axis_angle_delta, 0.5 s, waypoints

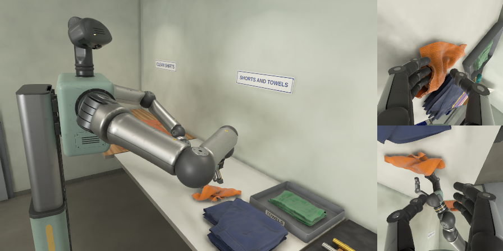R 518 -155 199, 10 64 -76, -100 6 -8, 54, tips 0 -37 145, 23 35 147, 0 35 146, -23 35 146. L 618 -33 63, 48 -44 -76, 67 -38 64, 40, tips 0 30 145, 23 -28 146, 0 -28 146, -23 -28 147. Base. Camera -1 -997 722, 43 85 -30, 90 -43 5

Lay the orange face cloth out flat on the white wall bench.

right position: 0.0 0.0 0.0; rotation: 0.35 0.94 -0.06 0.1; gripper: 5.5; thumb: 0.0 0.0 0.0; index: 0.0 0.0 0.0; middle: 0.0 0.0 0.0; ring: 0.0 0.0 0.0
left position: -0.9 0.0 -0.6; rotation: 0.41 0.90 -0.11 7.3; gripper: 4.8; thumb: 0.0 0.4 0.0; index: 0.0 -0.4 0.0; middle: 0.0 -0.4 0.0; ring: 0.0 -0.4 0.0
base: 0.0 0.0 0.0
